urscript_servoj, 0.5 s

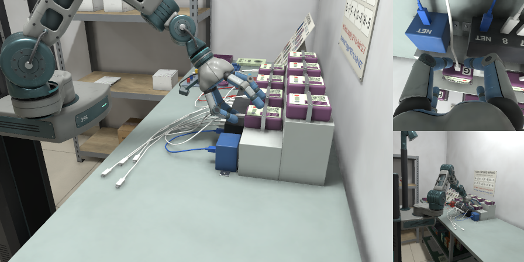R joints 60 -102 29 107 31 14 -25, 615 55 922, 64 -9 -76, 51 79 33, 93, tips 0 -30 157, 29 0 156, 0 83 158, -87 0 158. Torso joints 572. Base. Camera 743 -795 1276, -26 86 -44, 96 28 -1
servoj([1.0540, -1.7841, 0.5091, 1.8617, 0.5349, 0.2360, -0.4288])
rq_move(106)
set_thumb([0.000, -0.030, 0.157])
set_index([0.029, 0.000, 0.156])
set_middle([0.000, 0.083, 0.158])
set_ring([-0.087, 0.000, 0.158])
set_torso([0.572])
set_base([0.000, 0.000, 0.0000])

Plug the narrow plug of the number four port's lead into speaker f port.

servoj([1.0458, -1.7716, 0.4728, 1.8535, 0.5261, 0.2943, -0.4534])
rq_move(108)
set_thumb([0.000, -0.029, 0.157])
set_index([0.029, 0.000, 0.157])
set_ring([-0.086, 0.000, 0.158])
set_base([0.000, 0.000, 0.0001])
